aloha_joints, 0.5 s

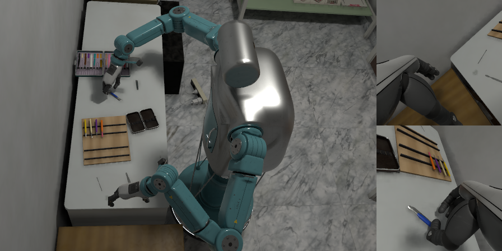R joints 69 58 -71 93 87 -48 -23, 541 -265 210, 0 0 -100, 64 77 0, 8, tips 18 30 107, 18 63 108, 6 44 74. L joints 34 60 -12 131 51 -91 40, 465 322 334, 0 0 -100, -100 0 0, 96, tips 15 12 123, 21 -106 124, 4 -106 125. Torso joints 256. Base. Camera 471 874 1598, -15 -56 -82, -99 9 13
[0.587, 1.053, -0.213, 2.280, 0.891, -1.580, 0.701, 1.00, 0.015, 0.012, 0.123, 0.021, -0.106, 0.124, 0.004, -0.106, 0.125, 1.198, 1.018, -1.241, 1.627, 1.524, -0.839, -0.401, 0.08, 0.018, 0.030, 0.107, 0.018, 0.063, 0.108, 0.006, 0.044, 0.074, 0.256, 0.000, 0.000, 0.000]

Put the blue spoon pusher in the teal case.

[0.587, 1.053, -0.213, 2.280, 0.891, -1.580, 0.701, 1.00, 0.015, 0.012, 0.123, 0.021, -0.106, 0.124, 0.004, -0.106, 0.125, 1.140, 0.992, -1.247, 1.567, 1.521, -0.782, -0.445, 0.08, 0.018, 0.030, 0.107, 0.018, 0.063, 0.108, 0.006, 0.044, 0.074, 0.256, 0.000, 0.000, 0.000]
